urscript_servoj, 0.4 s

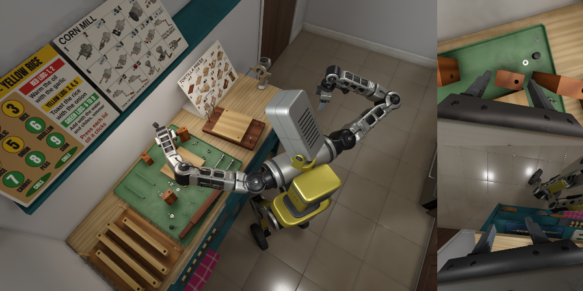R joints 116 81 -90 125 -72 108 -4, 309 -330 217, 0 0 -100, -77 63 0, 63. L joints 104 59 -120 62 -75 58 1, 568 491 81, 34 1 -94, 2 -100 0, 78. Torso joints 397. Base. Camera -257 428 1279, 48 -14 -87, -42 -90 -9
servoj([2.0240, 1.4191, -1.5745, 2.1791, -1.2510, 1.8922, -0.0746]) # right
rq_move(109) # right
servoj([1.8129, 1.0294, -2.0858, 1.0818, -1.3170, 1.0204, 0.0159]) # left
rq_move(74) # left
set_torso([0.397])
set_base([0.000, 0.000, 0.0000])

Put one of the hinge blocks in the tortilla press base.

servoj([2.0234, 1.4199, -1.5749, 2.1797, -1.2516, 1.8916, -0.0750]) # right
servoj([1.7550, 1.0292, -2.0889, 1.0878, -1.3260, 0.9484, 0.0249]) # left
set_base([0.000, 0.000, -0.0002])
